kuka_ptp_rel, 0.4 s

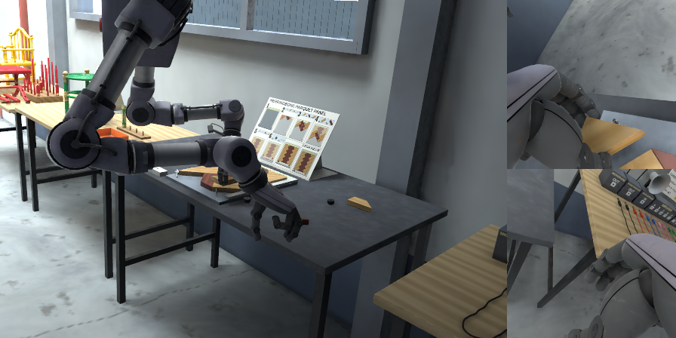R joints -37 21 129 7 -54 16, 292 -330 145, 0 0 -100, 100 0 0, 56, tips 15 11 124, 24 82 125, 5 82 125, -11 40 66, -27 38 59. L joints -12 15 110 50 -102 -94, 280 253 76, 1 4 -100, 26 97 4, 37, tips 15 -20 124, 23 -72 126, 5 -72 125, -12 -43 55, -28 -40 51. Torso joints 610. Base. Camera -5 -1268 613, 24 92 -30, 97 -22 7

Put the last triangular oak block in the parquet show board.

R: GRIP(56.2)
L: PTP_REL {A1 -0.37, A2 -1.55, A3 0.43, A4 -3.33, A5 -0.18, A6 -0.35}
L: GRIP(22.0)
L: SET_thumb({thumb_x 1.2, thumb_y -0.7, thumb_z -0.6})
